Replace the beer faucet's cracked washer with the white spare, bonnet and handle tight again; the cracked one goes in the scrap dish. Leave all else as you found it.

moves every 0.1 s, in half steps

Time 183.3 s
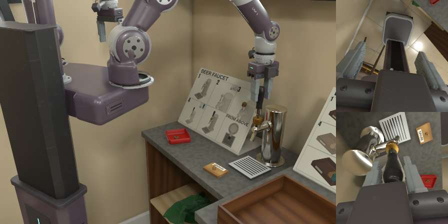C523 R579597506500600500412500453042e528495489 L442556565500600500584500445094e399460526

R496496499502394501500
R497498498500394500500
R498498499500394500500
R497498501500394500500
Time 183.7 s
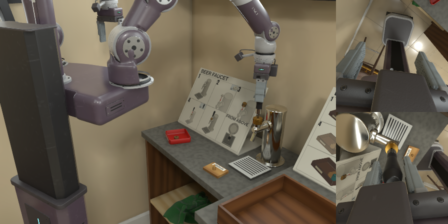C523 R579597506500600500469500405042e528495489 L442556565500600500584500445094e399460526

R497498501500392500500
R496498499500392500500
R497496498502394501500
R497496498502394501500
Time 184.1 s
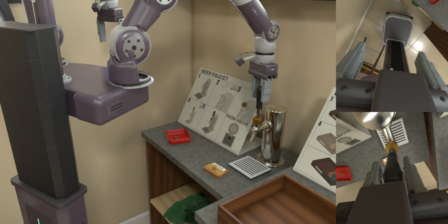C523 R579597506500600500545500411042e528495489 L442556565500600500584500445094e399460526

R497498498500396500500
R497498498500394500500
R497498501500392500500
R497496501500394500500
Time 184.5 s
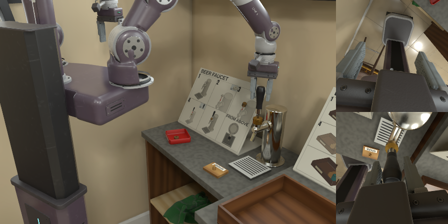C523 R579597506500600500594501467042e529495489 L442556565500600500584500445094e399460526

R496498499500394500500
R497498498500394500500
R497498498500394500500
R498496499500392500500
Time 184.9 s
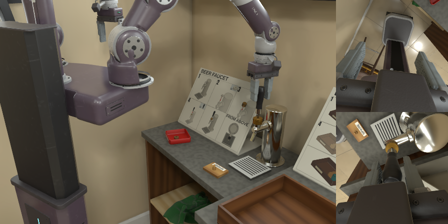C523 R579597506500600500591500541042e529495489 L442556565500600500584500445094e399460526

R497496501500400500500
R497498501500438500500
R497498498501476498500
hold
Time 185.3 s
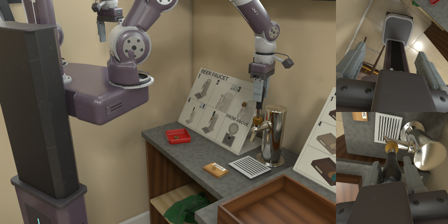C523 R579597506500600500562500579042e528495489 L442556565500600500584500445094e399460526

R497496498500500500500
hold
R497498501
hold
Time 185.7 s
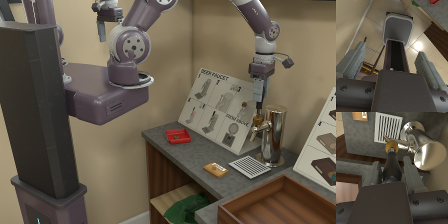C523 R579597506500600500561500579042e528495489 L442556565500600500584500445094e399460526

hold
R497498498500500500460
R497496498500500500460
R497496501500500500460
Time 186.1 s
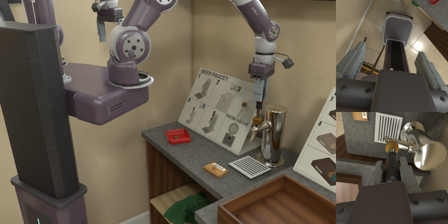C523 R579597506500600500561500579030e528495489 L442556565500600500584500445094e399460526

R497496501
R497496501501522498500
R497496501501562498500
R497496501501592498500
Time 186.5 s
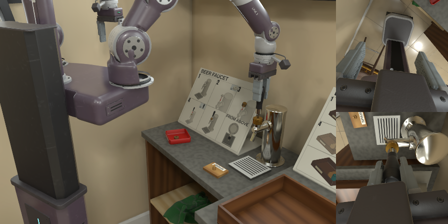C523 R579597506500600500581500559030e528495489 L442556565500600500584500445094e399460526

R497496501501600498500
R497496501501604498500
R497496501501602498500
R497496501499602497500
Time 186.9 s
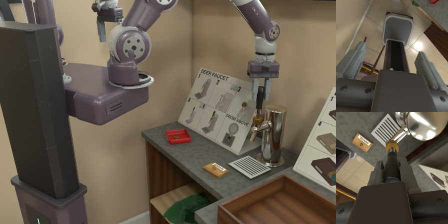C523 R579597506499600500599501489030e529495489 L442556565500600500584500445094e399460526

R500498500499602497500
R500498500499604497500
R500498500499602497500
R500498500498602499500
